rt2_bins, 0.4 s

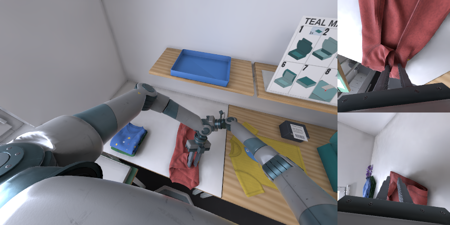R 651 6 819, 5 87 -49, 7 -50 -87, 26. L 367 -47 821, -50 0 -87, 44 -86 -26, 30. Base. Head 18 52. Camera 128 22 1594, 58 19 -79, 31 -95 0

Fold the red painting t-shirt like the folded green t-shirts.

0 128 128 129 128 128 128 203 128 128 128 128 128 128 196 128 128 128 128 128
